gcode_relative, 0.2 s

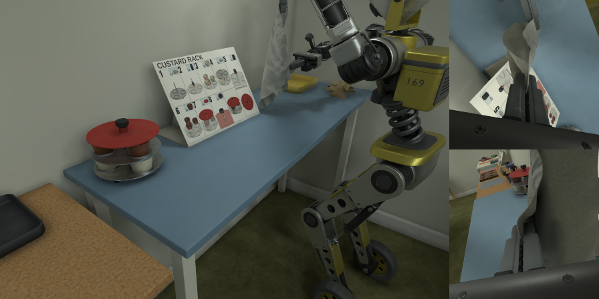R 387 73 203, 5 99 -15, 100 -5 0, 2. L 428 105 412, 0 0 -100, -81 58 0, 2. Base. Camera -343 1077 463, 66 -59 -46, -66 -75 0

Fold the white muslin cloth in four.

T1 G91 G1 X0.0 Y-11.9 Z7.5 A-2.4 B-0.1 C1.2 S0.2
T2 G91 G1 X0.2 Y0.2 Z-0.8 A-0.1 B0.1 C-6.6 S0.5
